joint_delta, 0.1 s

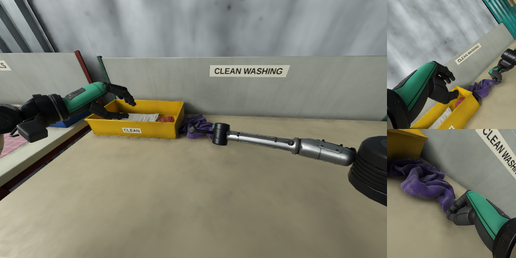R joints 95 23 -100 84 29 -65 90, 679 -44 841, 30 -1 -95, 95 -13 30, 0, tips 15 43 124, 21 51 126, 4 52 127, -13 47 122, -28 49 109. L joints 18 47 21 128 81 -53 -11, 514 247 1082, 59 -41 -69, -58 39 -72, 27, tips 15 -26 124, 21 -67 126, 4 -67 126, -12 -68 122, -28 -70 109. Torso joints 191. Base. Head 6 24. Camera 178 9 1254, 81 9 -57, 10 -100 -2

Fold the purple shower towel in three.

R514500520490563494454500t502520490i499488494m501491495r500500500l500500500 L500500500500500500500499t500501500i500500500m501500500r500500500l500500500 B500500500
